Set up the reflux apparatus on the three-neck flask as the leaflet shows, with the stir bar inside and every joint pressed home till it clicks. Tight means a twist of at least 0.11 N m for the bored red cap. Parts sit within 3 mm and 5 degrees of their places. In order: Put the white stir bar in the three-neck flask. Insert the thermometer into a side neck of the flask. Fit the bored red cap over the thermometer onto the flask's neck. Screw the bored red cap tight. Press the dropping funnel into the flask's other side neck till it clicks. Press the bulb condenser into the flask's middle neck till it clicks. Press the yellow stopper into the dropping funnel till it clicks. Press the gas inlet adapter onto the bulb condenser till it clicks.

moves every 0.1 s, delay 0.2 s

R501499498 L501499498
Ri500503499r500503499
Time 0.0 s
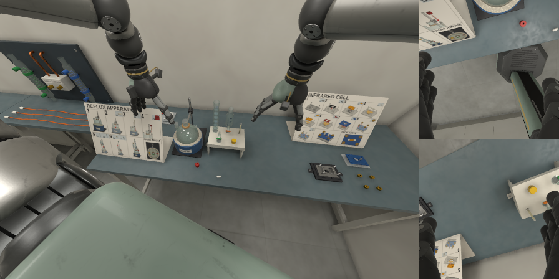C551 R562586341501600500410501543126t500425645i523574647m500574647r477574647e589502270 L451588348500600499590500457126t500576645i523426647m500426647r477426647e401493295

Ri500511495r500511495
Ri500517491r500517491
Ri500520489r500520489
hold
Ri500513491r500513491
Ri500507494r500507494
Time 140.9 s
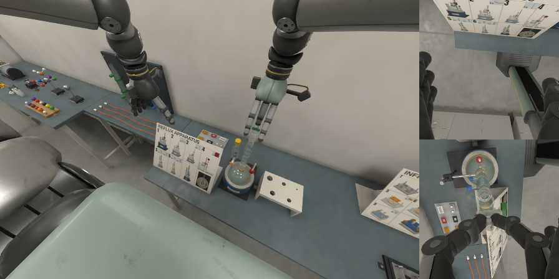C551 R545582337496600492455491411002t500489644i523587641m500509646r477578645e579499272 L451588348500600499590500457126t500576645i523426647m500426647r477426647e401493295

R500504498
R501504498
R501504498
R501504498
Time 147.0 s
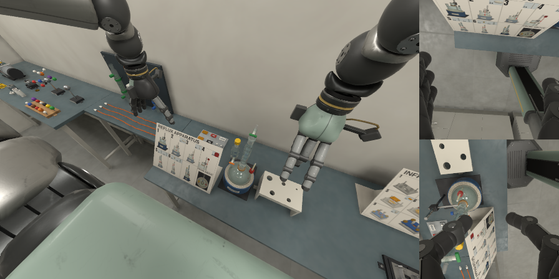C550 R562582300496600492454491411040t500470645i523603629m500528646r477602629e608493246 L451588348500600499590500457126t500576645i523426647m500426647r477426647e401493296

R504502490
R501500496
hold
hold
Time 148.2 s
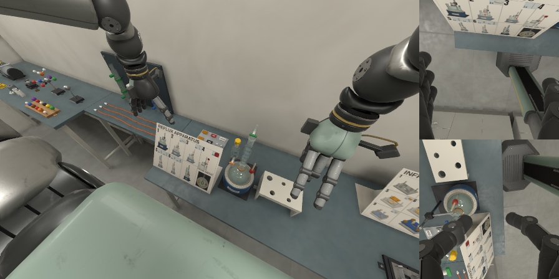C550 R565583293496600492454491412040t500470645i523603629m500528646r477602629e614494240 L451588348500600499590500457126t500576645i523426647m500426647r477426647e401493296

hold
hold
hold
hold
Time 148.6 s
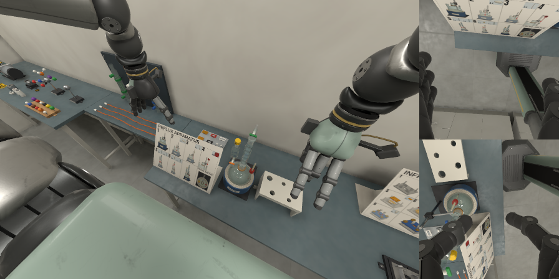C550 R565583293496600492454491412040t500470645i523603629m500528646r477602629e614494240 L451588348500600499590500457126t500576645i523426647m500426647r477426647e401493296

done
